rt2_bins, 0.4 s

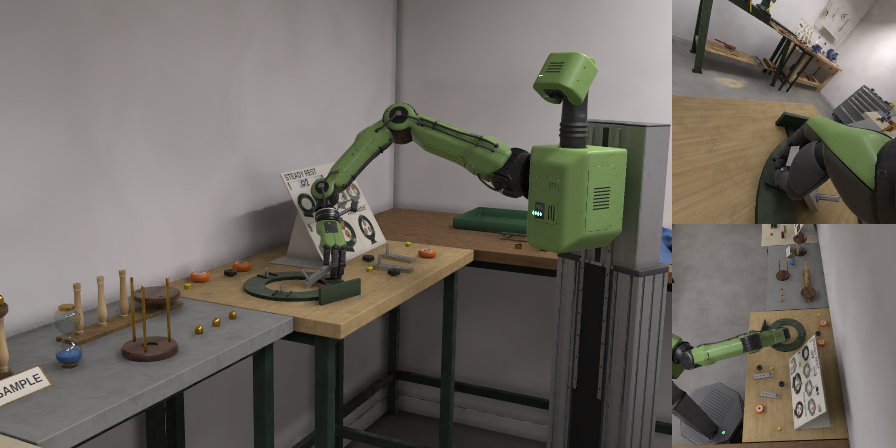R 474 -388 30, 1 -2 -100, 35 94 -1, 0, tips 18 39 121, 23 54 124, 5 49 120, -10 43 55. Base. Camera 1510 1336 537, -51 -84 -18, -86 51 1

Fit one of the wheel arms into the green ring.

0 128 128 128 128 128 128 135 127 110 131 128 142 129 129 151 131 128 126 135 128 128 128
